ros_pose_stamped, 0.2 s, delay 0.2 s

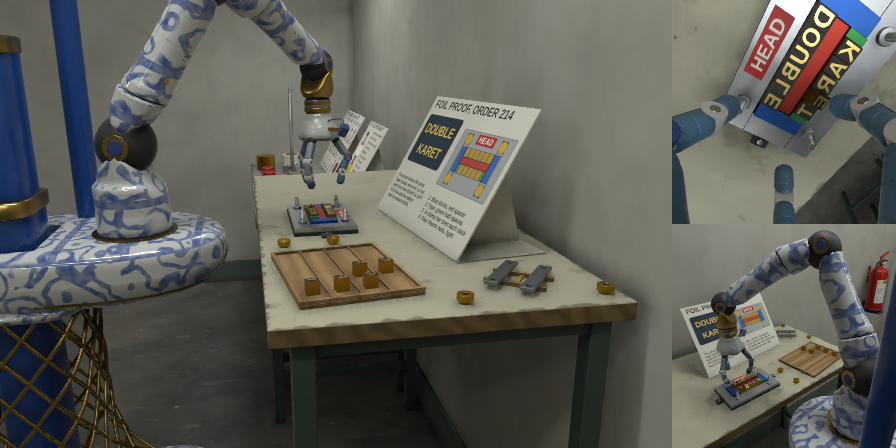R 442 175 90, 0 -4 -100, -100 -2 0, 77, tips 0 -47 147, 41 24 147, -40 23 147. Base. Camera 291 -1189 359, 13 96 -26, 99 -14 -2
pose: {position: {x: 0.4421, y: 0.1753, z: 0.0901}, orientation: {x: 0.714, y: -0.700, z: 0.016, w: 0.015}}
gripper: {position: 0.0775}
thumb: {thumb_x: 0.0000, thumb_y: -0.0466, thumb_z: 0.1465}
index: {index_x: 0.0412, index_y: 0.0238, index_z: 0.1465}
middle: {middle_x: -0.0399, middle_y: 0.0230, middle_z: 0.1468}
base: {forward: 0.0000, left: 0.0000, turn_left: 0.000}

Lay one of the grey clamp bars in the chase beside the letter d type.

pose: {position: {x: 0.4420, y: 0.1752, z: 0.0897}, orientation: {x: 0.714, y: -0.700, z: 0.015, w: 0.016}}
gripper: {position: 0.0779}
thumb: {thumb_x: 0.0000, thumb_y: -0.0468, thumb_z: 0.1466}
index: {index_x: 0.0405, index_y: 0.0231, index_z: 0.1465}
middle: {middle_x: -0.0403, middle_y: 0.0231, middle_z: 0.1469}
base: {forward: 0.0023, left: -0.0126, turn_left: 0.000}
